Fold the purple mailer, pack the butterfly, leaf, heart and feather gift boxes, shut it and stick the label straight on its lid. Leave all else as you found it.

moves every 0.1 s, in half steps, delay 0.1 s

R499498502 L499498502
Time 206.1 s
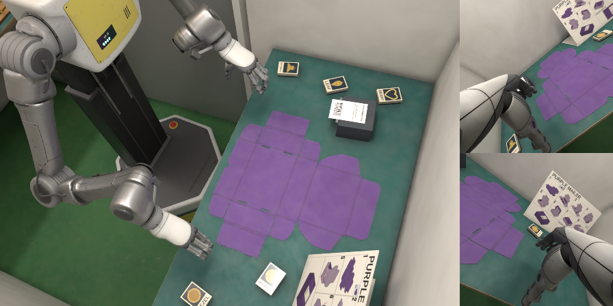C561 R440765326500600500590500457104t509490633i525612635m507613635r489613631e340746362 L479744443500600500410500543104t509510633i525388635m506387635r489387631e441755514

Li499500500m500502500
Li497500500m499521498r499511501
Li494500500m498547484r499545493
Li493500500m500559458r500563468
Lm501542454r501554444
Li497500500m502518466r502526449
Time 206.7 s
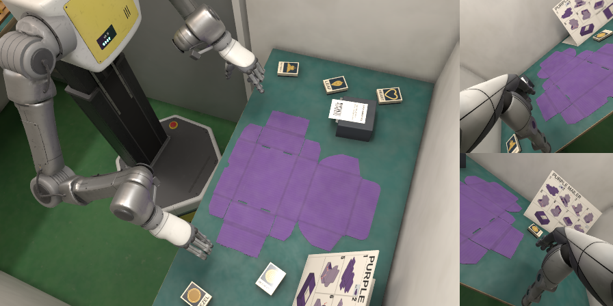C561 R440765326500600500590500457104t509490633i525612635m507613635r489613631e340746362 L479743443500600500410500543078t509510633i518387634m505444607r487443613e441755514

hold
Lm500501493r500500492
Lm500500495r500499497
Ri499500500m500498500
Ri497500500m499479498r500489501
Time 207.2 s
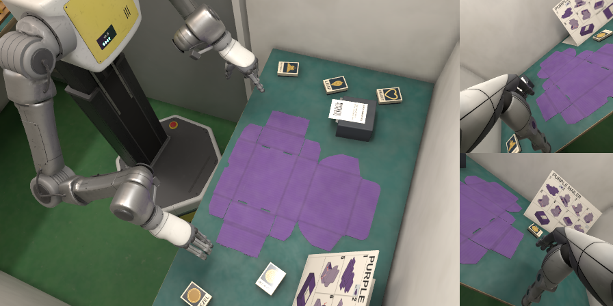C561 R440765326500600500590500457104t509490633i525612635m507612635r489613631e340746362 L479743443500600500410500543074t509510633i516388634m506453581r489456571e441755514

Ri494500500m498453484r499455493
Ri493500499m500441458r499437468
Rm501458454r500446443
Rm502482466r501475449
Rr501494476
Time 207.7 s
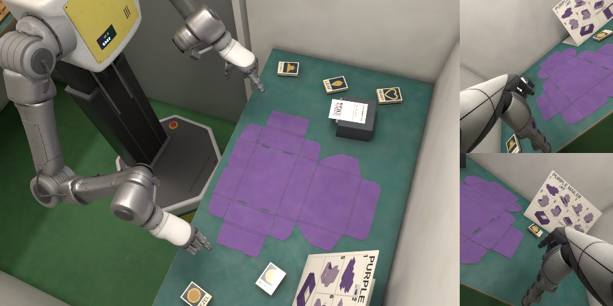C561 R440765326500600500590500457074t509490633i517612634m506549592r488544588e340746362 L479743443500600500410500543074t509510633i516388634m507453580r489456571e441755514

Rm500498493r501499493
Rm500500495r501500497
hold
R503494511t500504501i499496502r500501498 L503498497500504500500t500498501i500502501
R520484544499498497500 L524494476498524499500e552478516
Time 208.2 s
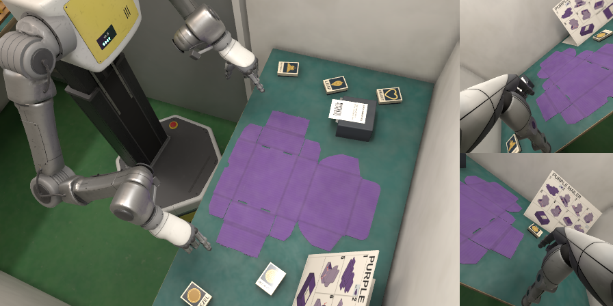C561 R440764327500600500590500457073t509491633i517612634m507547580r490543572e340746362 L479743442500600500410500544073t509510633i516388634m507453580r489456571e442754513

R539474577497496497500i500493501 L544492453498542499500t501496500i500504501e580462519
R548468595497496497500t501505500 L557492445500550500500t501496500i500503500
R548468595497496495500t500506501i500494501r500500499 L558490443497550501500i500503500
R545470592497494495500t500519502i500482502m500500497r500500497 L552488441496552501500
R545470592499494496500t500499500i500497500m500499500r500499500 L552486441496552499500t501498501
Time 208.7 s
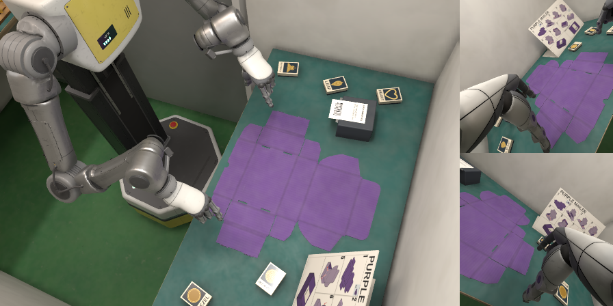C561 R452757349504600497592496461057t510501635i516600637m507547580r489544570e351751368 L493742428500600501437499578063t510505634i517399637m507453580r489456571e460744514

R544470593499494496500t500499499i500500499m500500501r500500501 L555486440496552499500t501495499i500496498
R546470594t500498498i500505498 L556490440498550499500t501494499i500497498
R547470592497496497500t501506499i500499499 L556490442498552499500t501497500i500491498
R547470592497494495500t502508497i500495499 L555488440496552501500t501497500
R544470593499494496500t502509495i500494498 L555488440496550501500i500493498
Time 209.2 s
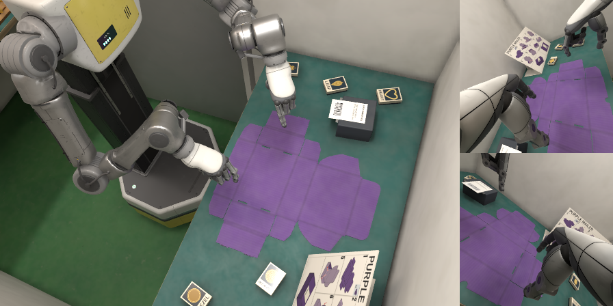C561 R463750371507600496593492464051t511505634i516597635m507547581r489544571e364753374 L506739413500600501475499597058t510499634i517396637m507453580r489456571e473733509

R544470593499494496500t501504497i500493495 L554488441496550499500t500489500i500506501m500500498r500500499
R545470592499494496500t501504496i500495495 L554488441496552499500t500499500i500499500m500501500r500501500
R547470592499496496500t501504495i500495494e570488524 L555488440498552499500t500498500i499499499
R547470592497496495500t501504495i500496495e571476499 L555486438498550499500t501498497i500498498m500500501
R539472582497494495500t501504495i500495495e565472493 L547486443496546499500i500505498
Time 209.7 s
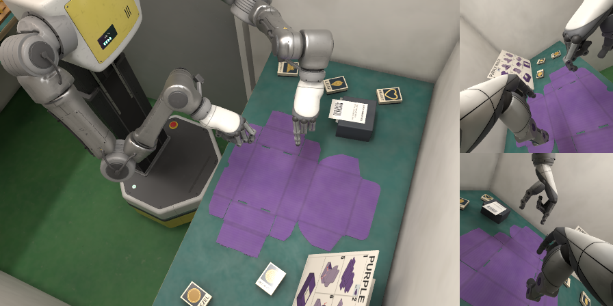C561 R476743396511599494594488469037t513515627i517587628m507547581r489544571e382753384 L521737397499600500522500597052t511494634i516397637m507454580r489457571e486713494

R520484548t501503496i500495496e539482497 L525490466496528499500t501497497
R505494518 Li500506499
Rt501502499
Rt500502501i500499500 Lt500499500i500506498
Rt500503503i501495499m500500498r500500499 Lt500494500i500506501m500500499r500499499
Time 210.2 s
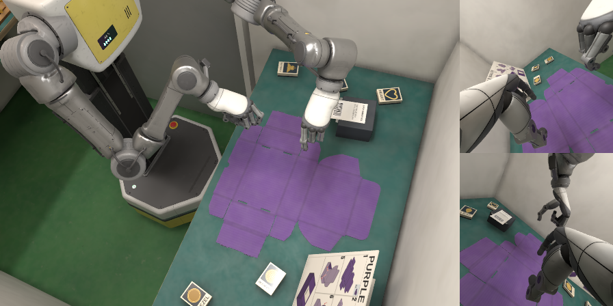C561 R480740405513599494595486471030t514519622i517581623m507547581r489544571e391749383 L526736391500600499538501592043t512489631i516406635m507453580r489457571e488700482

Rt500499500i500501500m500499500r500499500 Lt500501500i500501498m500500501r500499500
Rt500500499i500499500r500499500 Lt500499500i500501500m500500501 B500495501
Rt500500498i499503501m500500501r500500501 Lt500496500i500504499m500500499r500500499 B500483505
Lt500490499i500509500m500500496r500500497 B500468510
R492498491 Lt500503500i500499498m500500499r500500501 B499455513
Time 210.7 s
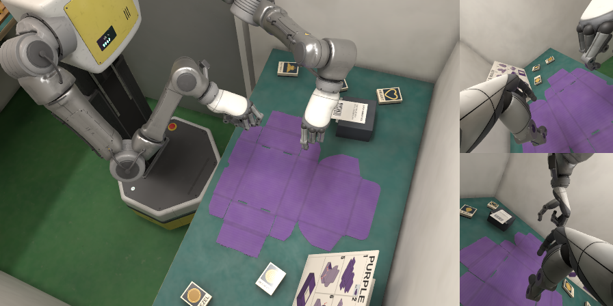C561 R480740403513599493595486472028t515519622i517581624m507547580r489543571e390749381 L526736389499600498537502593037t513485631i517411634m507453580r489456570e487700480

Lm500500501 B499447514
B499445515
B500448515
Lm500500501 B500458512
B500473508
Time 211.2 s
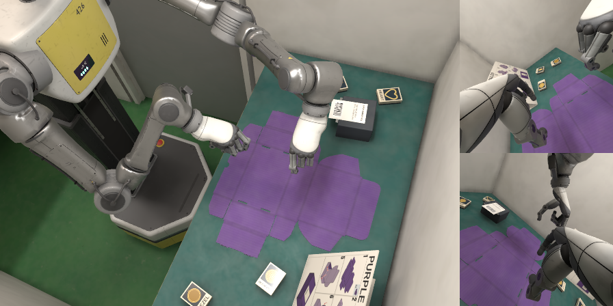C561 R471740382514599495596486477029t515519622i516581624m507547580r489543572e383750358 L518736371500600499532501595042t512489631i516409632m507453580r489456572e475700463

B500489503
hold
hold
hold
hold
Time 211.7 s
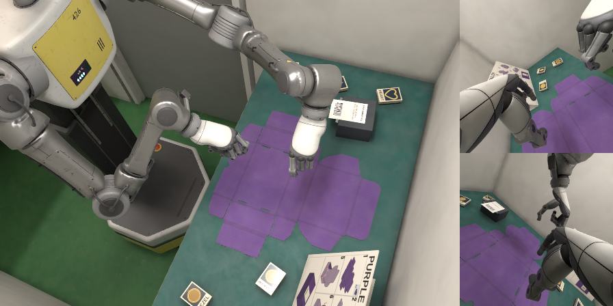C561 R471740381513599495597486478029t515519622i516581624m507547580r489543572e382749352 L518736370500600498531502595042t512490631i516409632m507453580r489456572e472700458

hold
hold
hold
hold
R499502502 L497502503
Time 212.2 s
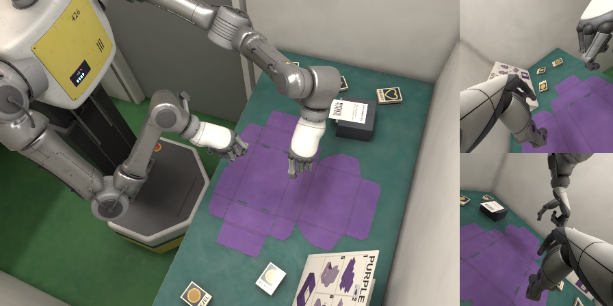C561 R470740380513599495596486478029t515519622i516581624m507547580r489543572e382750352 L517736369500600499532501595042t512490631i516409632m507453580r489456572e472700458

R497516501e503516499 L497514501e500512494
R497532501e503534499 L496532501e500530494
R498544499e500544500 L497546501e500540494
R500550500e496544499 L499550502e498542493
R497548501e496544499 L497546501e498540493
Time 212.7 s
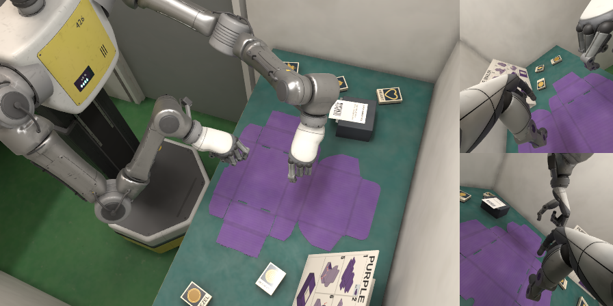C561 R470750380513599495596486478029t515519622i516581624m507547580r489543572e381758352 L517746369500600499531501595042t512490631i516409632m507453580r489456572e472708458

R497542501e500542500 L496540501e500538494
R497534501e506538500 L497534501e500534494
R497522501e513532500 L497522501e502528494
hold
hold
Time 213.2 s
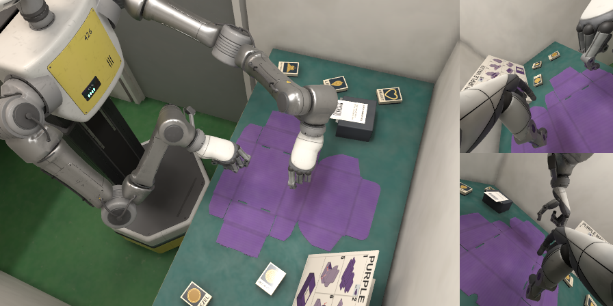C561 R470758380513599495596486478029t515520622i516581624m507547580r489543572e382767352 L517754369500600499531501595042t512490631i516409632m507453580r489456572e472717458

R497498501
hold
hold
R491520503 L499540502
R481540507 L499578502
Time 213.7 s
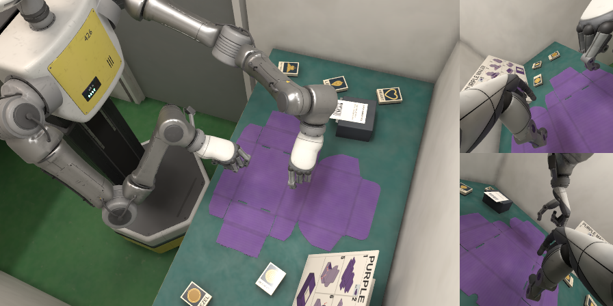C561 R470758380513599495596486478029t515520622i516581624m507547580r489543572e382767352 L517754369500600498532502595042t512490631i516409632m507453580r489456572e472717458

R476548509 L497596501497500501500
R476546509 L497592501
R476546509 L497594501
R479546508 L497590501
R479546508 L497574503
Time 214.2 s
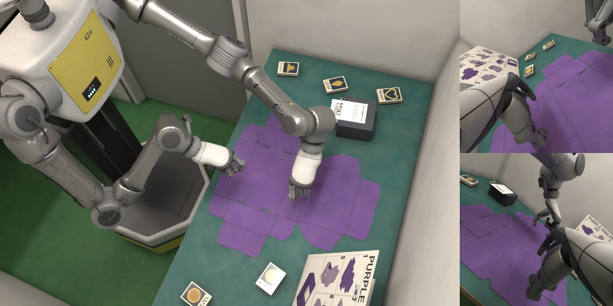C561 R464771382513599495596486478029t515520622i516581624m507547580r489543572e371772353 L517780369498600498532503595042t512490631i516409632m507453580r489456572e467724454

R479546508e461510496 L497554503498500499500
R476546509e461508496 L497536503
R476546509e463508499 L496524501
R479548508 L497520501
R481544509 L497522503
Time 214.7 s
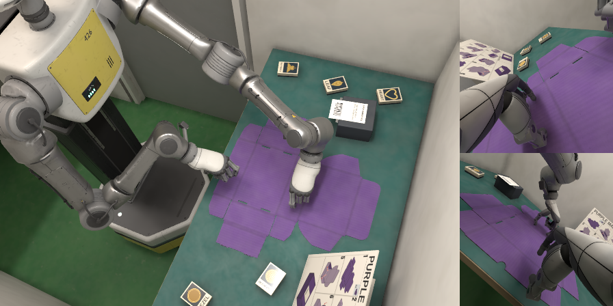C561 R458785384513599495596486478029t515520622i516581624m507547580r489543572e357775353 L517791369499600497531503595042t512489630i516409632m507453580r489456572e464723447

R489528503 L497524503
hold
hold
R504500501
R504504501
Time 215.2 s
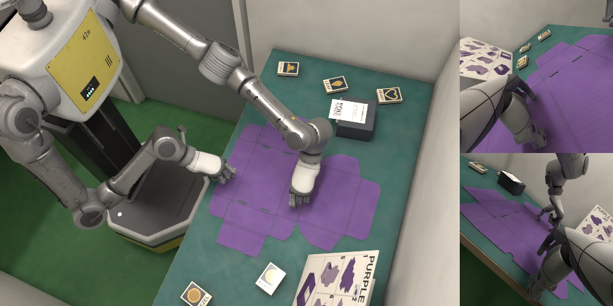C561 R456788385514599495596486478029t515520622i516581624m507547580r489543572e355776353 L518792369500600499531501595042t512489630i517409632m507453580r489456572e464721445

R507520498
R510536495 Lt500501501i499500500
R513532493
R517516493
R516504495
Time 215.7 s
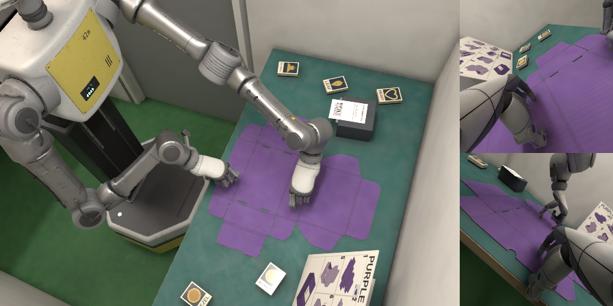C561 R459794384513599495596486478029t515519622i516581624m507547580r489543572e354776353 L518792369500600499531501595042t512489630i516409632m507453580r489456572e464721444

R512500495
R509496497t500501501 Lt500502501
R506492495
R503486497499500496500
R503480499498500493500t501503500
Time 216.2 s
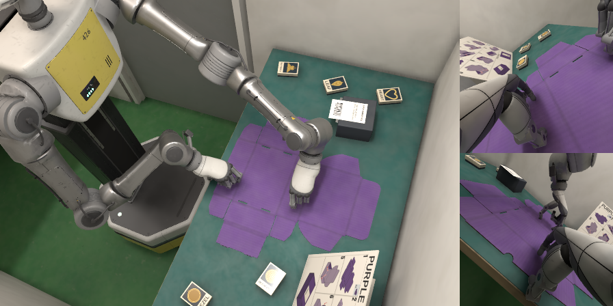C561 R460792383514599495596485478031t514518623i516581624m507547580r489543572e355775353 L518792369500600500531501595042t512489630i516409632m507453580r489456572e464721444

R502476501496500492500t501504499
R503470499496500492500e502496492 Li500499501
R504462499495500488500t501505499e503496490
R507458498494500486500
R507452498495500484500 Lt500502501
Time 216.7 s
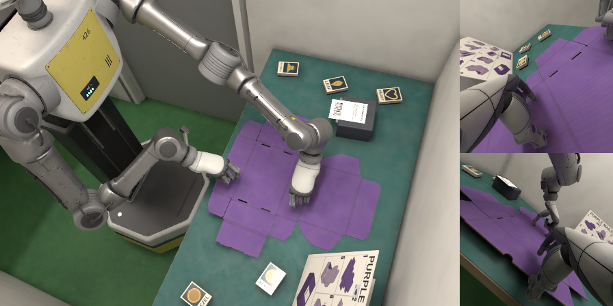C561 R461785383522597491595476478030t514518623i516581624m507547580r489543572e355775352 L518792369500600499531501595042t512489631i516410632m507453580r489456572e464721444

R511444497493500481500t501506499
R516440495491498481500
R519436493491498481500t500499500 Li500498500
R522436490493500481500e525492487
R529436488495500484500e533490487
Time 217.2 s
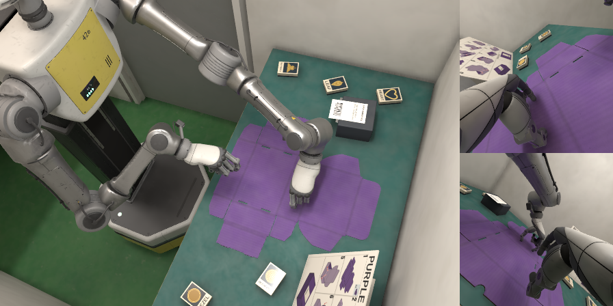C561 R465769381539591485589459481026t515522622i516581624m507547580r489543572e358774351 L518792369500600499531501595042t512489631i516410632m507453580r489456572e464721444

R536440486497500491500t500498500e547486490
R542442486e559482491
R545448483e566478491
R550452482501500504500e569474492 Li500497499
R550456480503500509500e571470495
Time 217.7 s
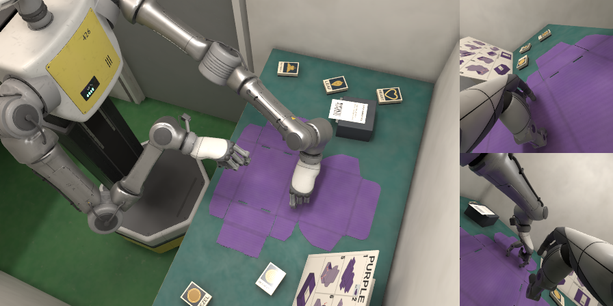C561 R475753377544588483587454482028t515520622i516581624m507547580r489543572e371770348 L518792369500600499531501595042t512489631i516409632m507453580r489456572e464721445

R550462480505500512500e570468497
R550470480505500512500e564468495 Li500501500
R550474482503500509500e558468495
R545478485504500508500
R538484487504500508500
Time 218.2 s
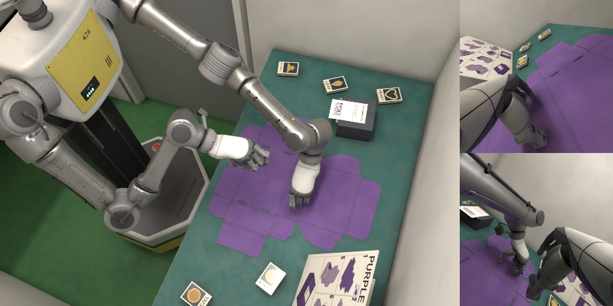C561 R488745372534593487591463481028t515520622i516581624m507547580r489543572e389762347 L518792369500600500530500595043t512490631i516408632m507453580r489456572e464721444

R522492490 Li500502500
R508498496
Li500502501
hold
hold
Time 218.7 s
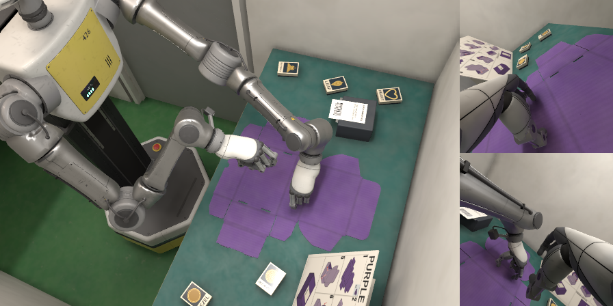C561 R492743371532594488592466480028t515520622i516581624m507547580r489543572e394759347 L518792369500600500530500595042t512490631i516409632m507453580r489456572e464721444

hold
R503502499
R505504497
Li501500500
hold
hold
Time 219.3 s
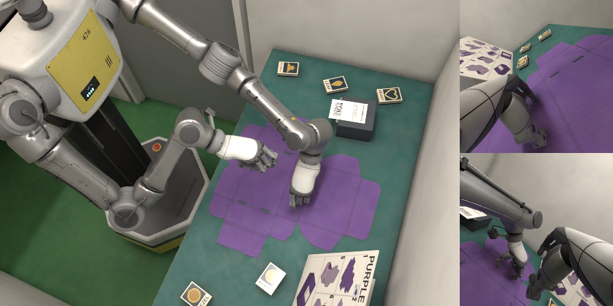C561 R492743371532594488592466480028t515520622i516581624m507547580r489543572e394759347 L518792369500600499530501595042t512490631i516409632m507453580r489456572e464721445

R455530517499500502500
R411562535501500504500
R398582539504500508500e407554517
R405590535505500512500e407546515
R419604531505500516500e409538517
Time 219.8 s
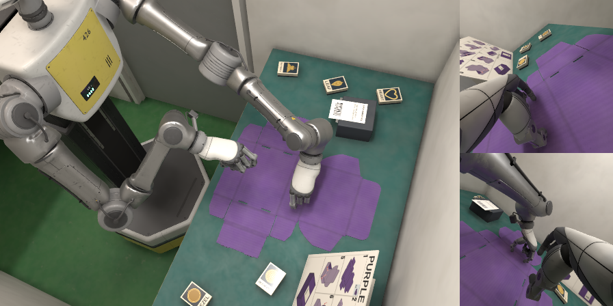C561 R475756377529595489593469480028t515520622i516582624m507547581r489543572e380767349 L518792369500600499531501595042t512490631i517409632m507453580r489456572e464721444

R430614528509500519500e412532519
R442616524509500519500e422524515
R454608519507500517500e433518513
R474594511503500511500e450510507
R493576502e468504502 Li499500500
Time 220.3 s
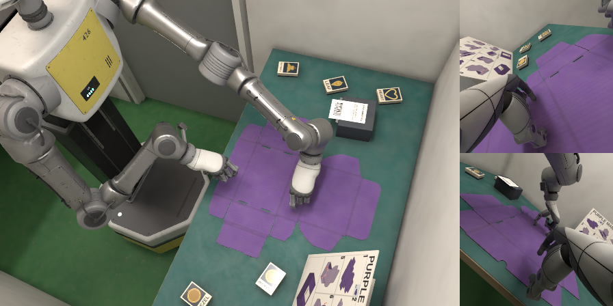C561 R458785384514599495596485478028t515520622i516582624m507547581r489543572e358775353 L518792369500600499531501595042t512490631i517409632m507453580r489456572e464721444

R504550499e484502499
R507528498502500501500
R512512495
R517504493
R519502493t500501501
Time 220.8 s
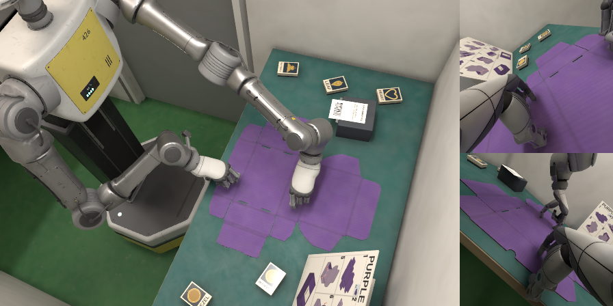C561 R460794383513599495597487478029t515519621i516582624m507547581r489543572e355775353 L518792369500600499531501595042t512489631i516409632m507453580r489456572e464720444

R516502495
Rt500502502 Li501500500
Rt501505502
hold
Rt501507501
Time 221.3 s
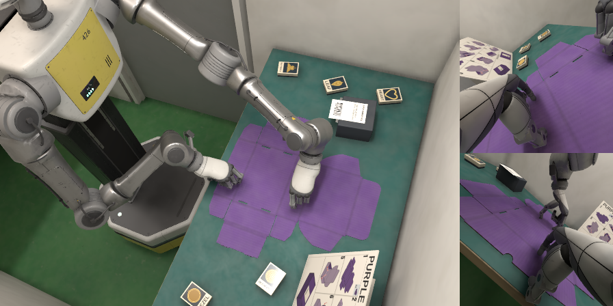C561 R461794383512599496597487478032t514516622i516582624m507547581r489543572e356775353 L518792369500600499531501595042t512489631i516409632m507453580r489456572e464720444

R505504497t501508501
R505502497
R503498497499500497500t501509500
R503494497497500495500t502510500
R503492497t502510499
R505486497497498495500t502511498
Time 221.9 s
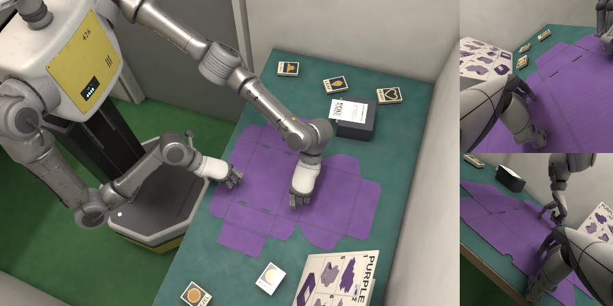C561 R461793383514599495596485478031t514517624i516582624m507547581r489543572e356775353 L518792369500600499531501595042t512489631i516409632m507453580r489456572e464720444

R504480499498498493500
R504474499497500491500t502512497
R506468500495500490500
R509460499495500488500t502512497 Li499500500
R509458499496500486500t502513497
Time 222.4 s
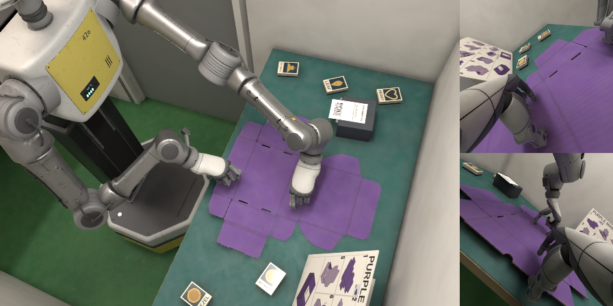C561 R461786382521597492595477478031t514517623i516582624m507547581r489543572e355775353 L518792369500600499531501595042t512490631i516409632m507453580r489456572e464720444

R509470499497500491500
R506488500497500495500t502514497
Li500499500
hold
R508496500t502514497
R511480499498498493500e507496490
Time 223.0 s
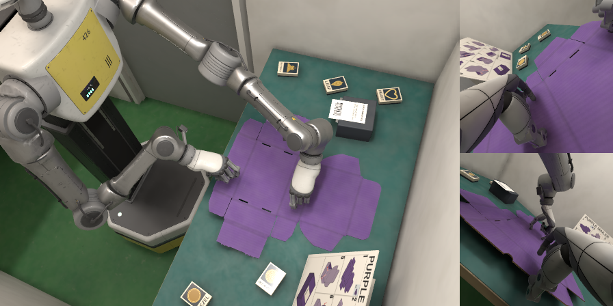C561 R461782382525596490594473479030t514518622i516582624m507547581r489543572e355775353 L518792369500600499532501595042t512490631i516409632m507453580r489456572e464720444

R513462498496498486500e510496488 Li501500500
R518450497493500481500t503515498e511496491
R522444496492500479500
R527440494492500479500
R532438491493500481500
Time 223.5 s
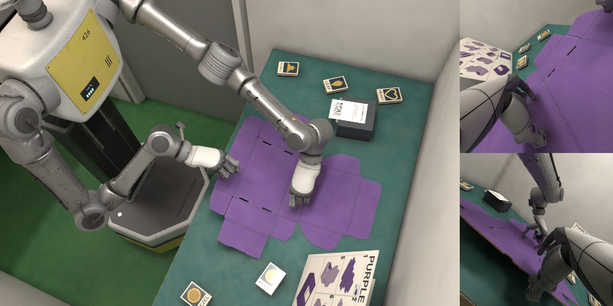C561 R464772381536592486590462480029t515520621i516582624m507547581r489543572e357775351 L518792368501600499532501595043t512490631i517408632m507453580r489456572e464720444

R540440487495500488500 Lt500502500
R545444485498500493500t501504500e555482486
R545444485499500497500t498491502
R545446483501500503500t498489502 Li499501500
R550452480504500508500t498491502
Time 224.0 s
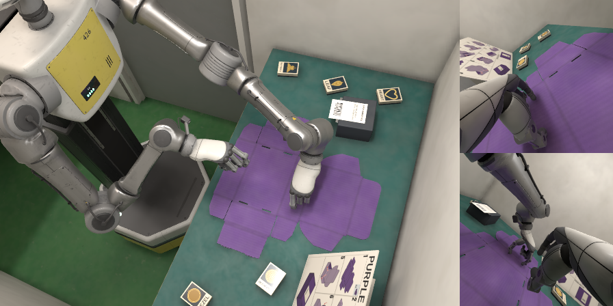C561 R474757378544588483586453482019t516529621i516582624m507547581r489543572e369771349 L518792369500600499532501595043t512490630i517408632m507453580r489456572e464720444

R552458481505500512500 Lt500501501
R554464481505500512500
R552470483503500511500t500499500 Lt500501502
R545476483503500509500e554466490
R538482485504500508500
